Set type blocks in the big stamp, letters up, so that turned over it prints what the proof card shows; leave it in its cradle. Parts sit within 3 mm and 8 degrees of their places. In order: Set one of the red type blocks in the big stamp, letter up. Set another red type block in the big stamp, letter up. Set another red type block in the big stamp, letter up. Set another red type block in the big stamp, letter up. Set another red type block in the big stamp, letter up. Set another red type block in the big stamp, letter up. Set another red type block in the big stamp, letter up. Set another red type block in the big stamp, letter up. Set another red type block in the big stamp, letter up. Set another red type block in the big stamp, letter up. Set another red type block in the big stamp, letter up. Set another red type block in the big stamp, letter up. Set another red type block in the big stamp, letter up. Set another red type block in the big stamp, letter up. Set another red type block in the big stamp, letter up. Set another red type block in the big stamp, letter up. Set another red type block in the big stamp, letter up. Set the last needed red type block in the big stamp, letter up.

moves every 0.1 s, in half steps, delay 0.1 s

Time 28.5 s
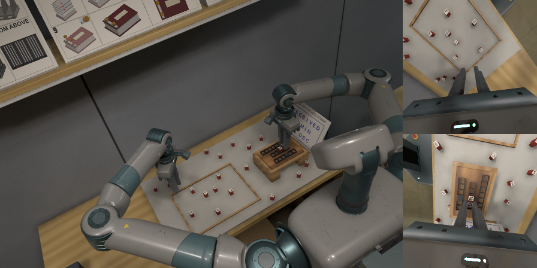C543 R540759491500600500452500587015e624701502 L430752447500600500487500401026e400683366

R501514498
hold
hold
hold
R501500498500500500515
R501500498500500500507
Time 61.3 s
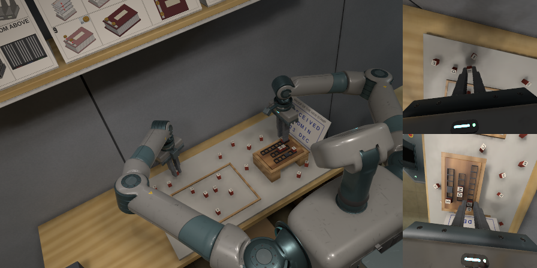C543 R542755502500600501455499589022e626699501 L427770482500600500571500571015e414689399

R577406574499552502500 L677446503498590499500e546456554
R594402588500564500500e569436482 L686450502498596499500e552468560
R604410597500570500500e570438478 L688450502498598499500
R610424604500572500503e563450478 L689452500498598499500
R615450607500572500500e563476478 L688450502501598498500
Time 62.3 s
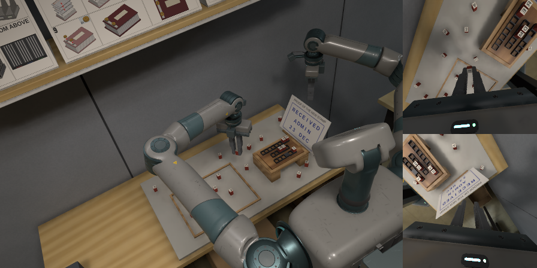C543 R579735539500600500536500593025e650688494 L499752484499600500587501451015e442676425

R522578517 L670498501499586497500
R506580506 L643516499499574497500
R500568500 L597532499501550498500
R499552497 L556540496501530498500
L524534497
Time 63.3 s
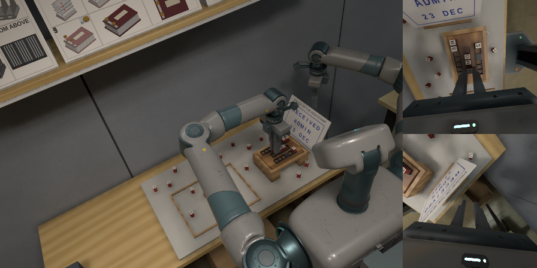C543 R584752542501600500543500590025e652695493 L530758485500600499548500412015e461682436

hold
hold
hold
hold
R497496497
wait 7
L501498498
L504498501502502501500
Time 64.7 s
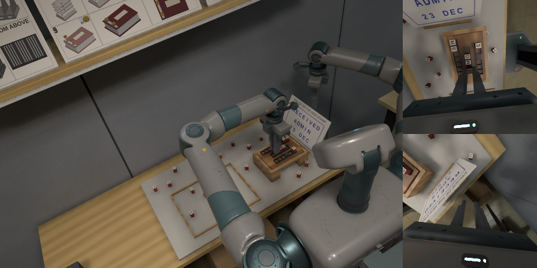C543 R583752542501600500543500590025e652695493 L530758485500600499548500412015e461682436

L505498504
L503500503
L502502501
L501506498
L501508498
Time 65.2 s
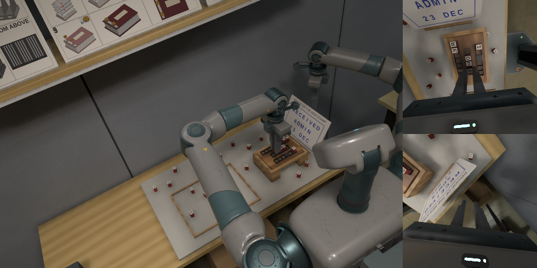C543 R583752542501600500543500590025e652695493 L531758486499600500547500412015e462682437

L499510496
L499512497
L499512497
L499510497
hold
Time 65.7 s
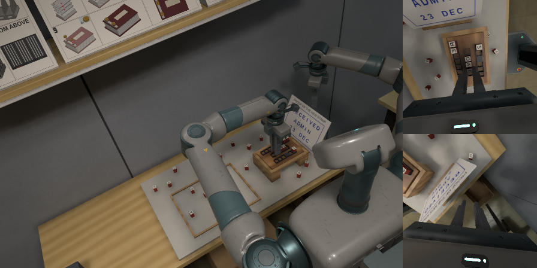C543 R583752542501600500543500590025e652695493 L531761486500600500548500412015e462684437

hold
L499500497500500500514
L499500497500500500507
hold
hold
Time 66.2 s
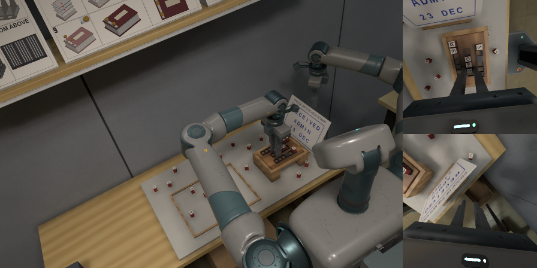C543 R583752542501600500543500590025e652695493 L531761486500600500548500412022e462684437

R499494497
R499482496 L501484496
R499466497 L499470497
R499438497 L490462497500494500500
R497412497 L475464499500482500500
R480400502 L437476499499456497500
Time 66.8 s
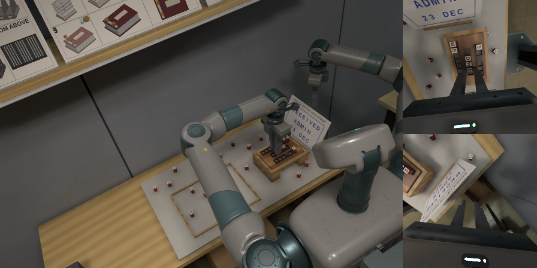C543 R583747542501600500543500590025e651692494 L530757486499600500549500413022e461681436

R455406511 L395488501499428497500
R417428524e407462530 L355502503499400497500
R381454538501500498497e374464534 L331512506499382497500
R358482546503502499500 L318518506499372497500
R350506550 L314522505499368497503
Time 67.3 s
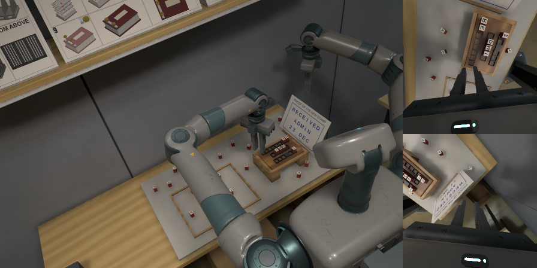C543 R570732547501600499543500590022e633684499 L507756487501600500588499453022e443680427

R362538545 L314520505499366497500
R381570538502502501500 L312520504500366500500e418508433
R409594528 L312520506500366500500e428508436
R437606520 L312520506500366500503e437506439
R463606511 L312522506503366499500
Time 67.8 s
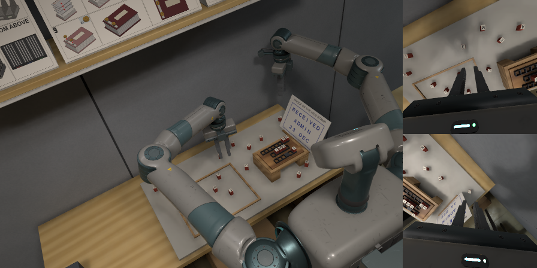C543 R546742555501600500544500590022e610689502 L470761489503600501591497541028e426682413

R484604505 L312522506503366499500
R494596500 L312522506502366501500
R499592497 L316522505502370501500
R501580498 L339526506502386501500
R501568496 L371530504503408503500
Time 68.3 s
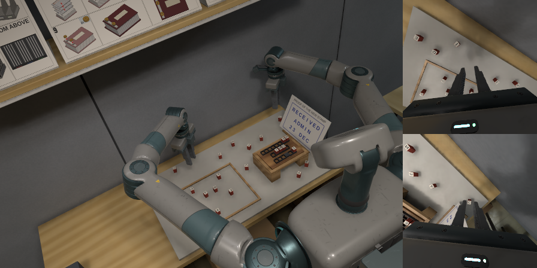C543 R542760557501600500544499590022e609698503 L437765491502600503532496595028e419684405

R501544496 L416526501501440503500
R501526496 L454518500501468503500
hold
hold
hold
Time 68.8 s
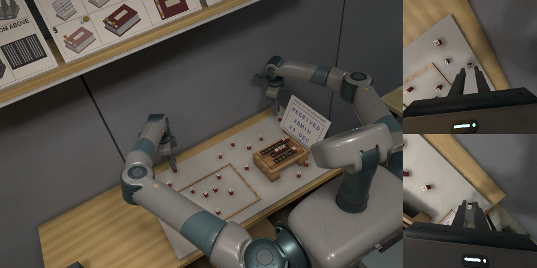C543 R542770556501600500544499590022e609703503 L420770491500600505490495599028e417688403

hold
hold
hold
R503498499 L503498499
L504498499
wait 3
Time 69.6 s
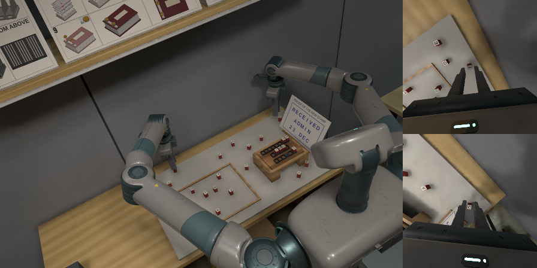C543 R543770557501600500544499590022e609703503 L420770492500600505490495599028e417688404

hold
R515502492e508496500
R524508489
R526516489
R518524491
R506532494
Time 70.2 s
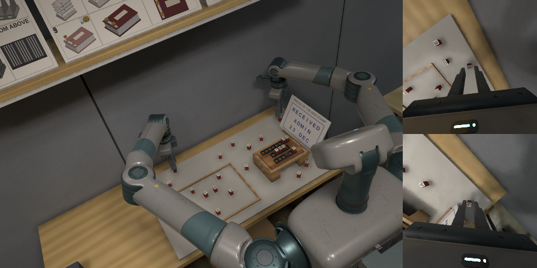C543 R546772555501600501544499590022e613703503 L420770492500600505490495599028e417688404

R501536496
R501530498
R501518498
hold
R501502496500500500487
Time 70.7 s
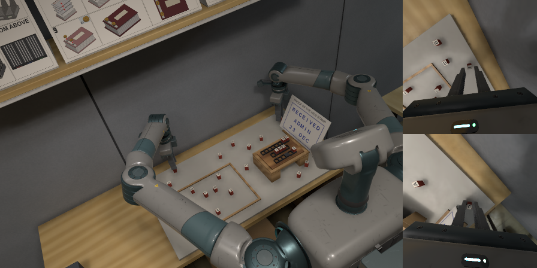C543 R546778555501600500544499590022e613706502 L420770492500600505490495599028e418688404

L501498496
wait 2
R501496498500500500495
R501482498500500500504
R501462498
R501428498
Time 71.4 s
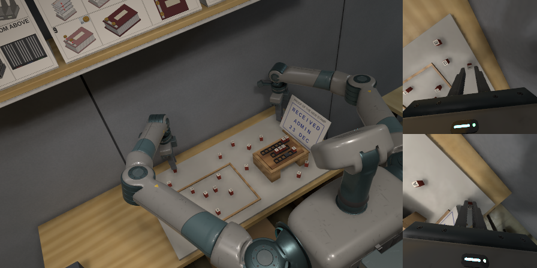C543 R546778555501600500544499590013e613706502 L420770492500600505490495599028e417688403

R501400496
R499380489500492500500
R497376476500480500500e496438501
R492386451500452500500e509442499 Le506500508
R487400422500424500500
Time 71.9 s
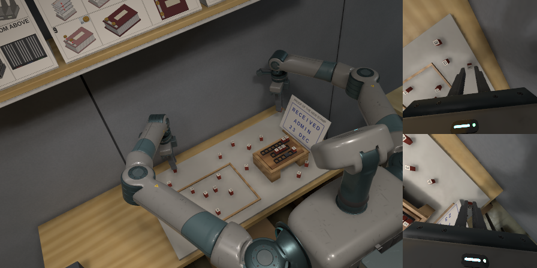C543 R546758554500600501539499592013e615695502 L420770492500600505490495599028e417688403

R482416396500398500500
R480434376498382499500
R478460363498374499500e520488498
R474484354498370499500e515498498
R474506349498368499500e511506499
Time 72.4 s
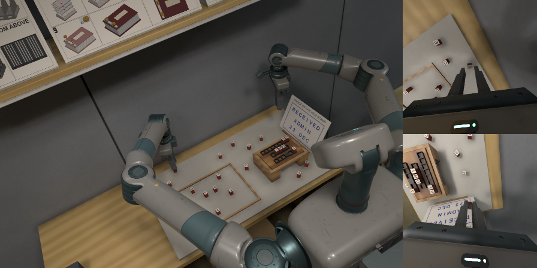C543 R542744533500600502469498595013e621690502 L420770491500600505490495599028e418688404

R473516345498368499500
R474524343498368499500
R472526342498368499500
R472528342498366499500
R471528344498368499500
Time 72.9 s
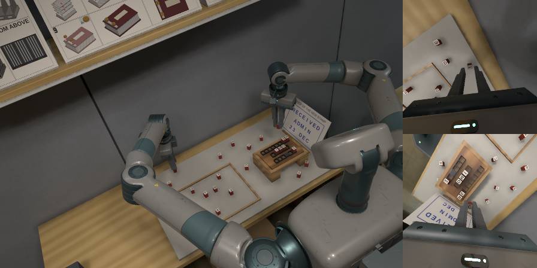C543 R537747506499600502410498543013e621692502 L420770491500600505490495599028e418688404

R475530352496374499500e448524505
R477534365496386499500e447520502
R482538396498412499500
R489542427498442499500
R495532461498468499500
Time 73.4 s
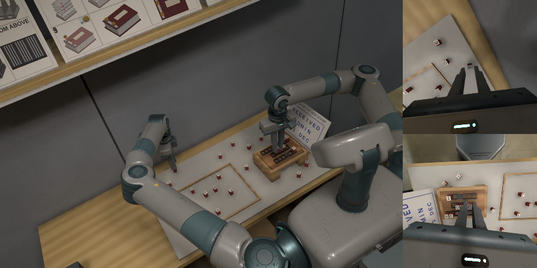C543 R531754478499600501408500460013e612697503 L420770491500600505490495599028e418688404

R498520480
hold
hold
R501500498
hold
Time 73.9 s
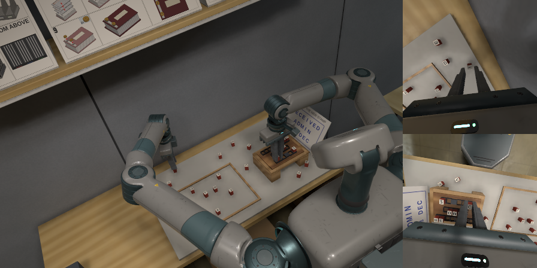C543 R531757474500600500413499451013e610699503 L420770491500600505490495599028e418688404

hold
hold
hold
R502498501
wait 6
R501500498500502500500
R500502500500504500500
R500504500
R500508500
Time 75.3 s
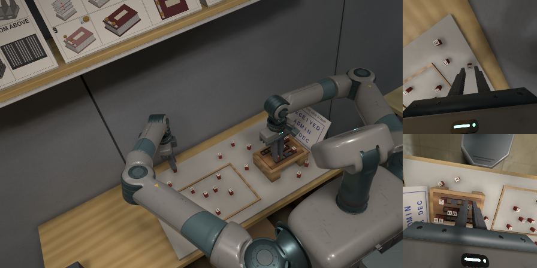C543 R531758475500600500412500453013e610699503 L420770491500600505490495599028e418688404

R501510498
R501512498
R503512499
R503512499
R503510499
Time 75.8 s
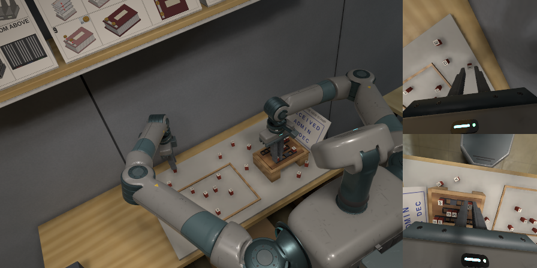C543 R531760475500600500412499453013e610700503 L420770491500600505490495599028e418688404

hold
hold
hold
R501498498
hold
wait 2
